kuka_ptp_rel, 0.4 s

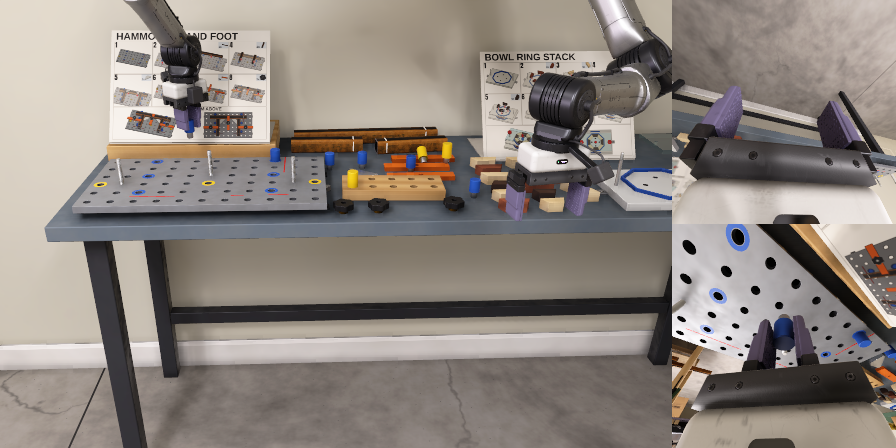R joints -52 77 -80 96 -72 -45 115, -259 -514 143, 0 0 -100, -61 79 0, 24. L joints 35 17 -61 94 38 -97 59, 446 50 180, 0 0 -100, 0 -100 0, 94. Torso joints 612. Base. Camera 1278 -462 593, -88 18 -44, 20 98 0

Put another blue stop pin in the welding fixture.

R: PTP_REL {A1 4.33, A2 -5.94, A3 -5.07, A4 -21.30, A5 -15.33, A6 1.61, A7 11.25}
R: GRIP(0.0)
L: PTP_REL {A1 0.03, A2 0.07, A3 0.03, A4 0.11, A5 0.04, A6 -0.09, A7 0.00}
